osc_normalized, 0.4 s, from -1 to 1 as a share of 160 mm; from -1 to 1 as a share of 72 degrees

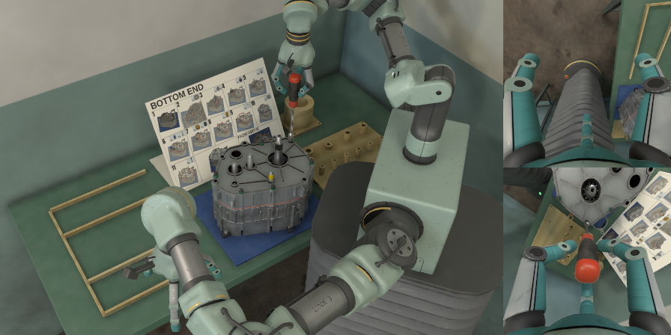R 373 -276 371, 0 0 -100, 87 -49 0, 37, tips 0 -26 146, 23 13 146, -23 13 146. L 409 368 312, 0 0 -100, 98 -19 0, 142, tips 0 82 146, 71 -41 147, -71 -41 147. Base. Camera 53 927 1295, 24 -67 -70, -94 -35 0

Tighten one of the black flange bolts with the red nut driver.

[-0.006, -0.001, -0.002, 0.000, 0.000, 0.274, 0.61, 0.000, 0.028, 0.003, -0.027, -0.018, 0.001, 0.031, -0.018, 0.001, 0.000, 0.000, 0.000, 0.000, 0.000, 0.000, -1.00, 0.000, 0.000, 0.000, 0.000, 0.000, 0.000, 0.000, 0.000, 0.000, 0.000, 0.000, 0.000]
